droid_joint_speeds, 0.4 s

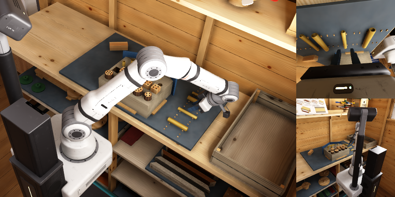R joints 45 38 84 25 87 36, 487 -300 962, -1 60 -80, -100 -1 0, 30. Torso joints 441. Base. Camera -523 -658 2049, 60 36 -71, 58 -81 9

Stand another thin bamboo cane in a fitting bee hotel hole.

[0.12, 0.34, -0.32, 0.12, 0.29, -0.10, 0.73, 0.000, 0.000, 0.000, 0.000]
